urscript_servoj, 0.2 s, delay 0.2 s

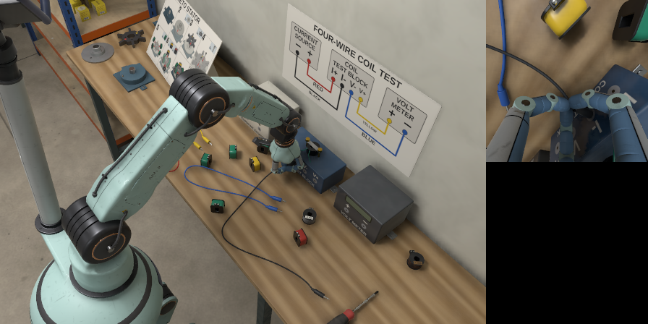R joints -2 40 88 -1 37 -1, 569 16 35, 11 0 -99, 99 6 11, 0, tips 0 -3 134, 11 5 134, -8 3 133. Torso joints 265. Base. Camera -86 -629 1173, 38 51 -77, 80 -60 0
servoj([-0.0287, 0.6974, 1.5401, -0.0118, 0.6436, -0.0187])
rq_move(255)
set_thumb([0.000, -0.003, 0.134])
set_index([0.011, 0.005, 0.134])
set_middle([-0.008, 0.003, 0.133])
set_torso([0.265])
set_base([0.000, 0.000, 0.0000])

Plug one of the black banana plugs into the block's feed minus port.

servoj([-0.0273, 0.7368, 1.4536, -0.0099, 0.6882, -0.0208])
set_thumb([0.000, 0.006, 0.128])
set_index([0.001, 0.001, 0.127])
set_middle([-0.001, 0.000, 0.126])
set_base([0.000, 0.000, -0.0003])
